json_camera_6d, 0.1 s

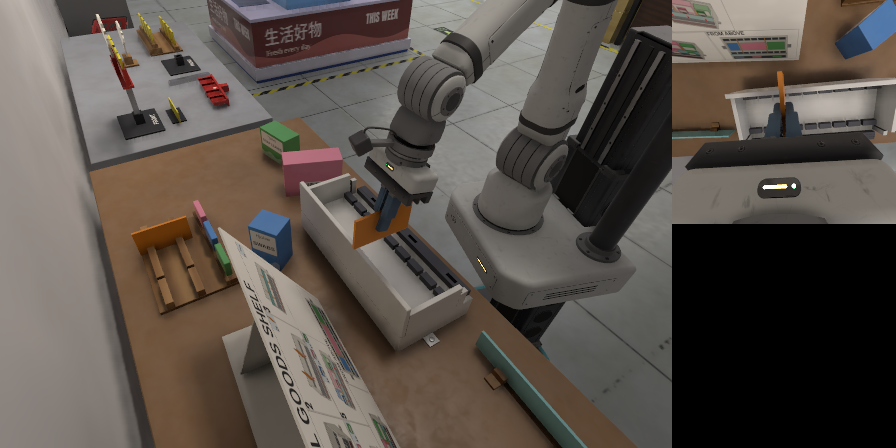R 74 -4 664, -24 78 58, -50 -61 62, 4. Base. Camera 665, 2 -72 -69
{"arm": {"position": [0.074, -0.004, 0.664], "rotation": [-0.832, 0.143, -0.535, -0.501, -0.606, 0.618], "gripper": 0.004}, "base": [0.000, 0.000, 0.000]}

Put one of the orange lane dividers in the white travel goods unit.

{"arm": {"position": [0.115, 0.016, 0.678], "rotation": [-0.834, 0.148, -0.532, -0.502, -0.603, 0.620], "gripper": 0.000}, "base": [0.000, 0.000, 0.000]}
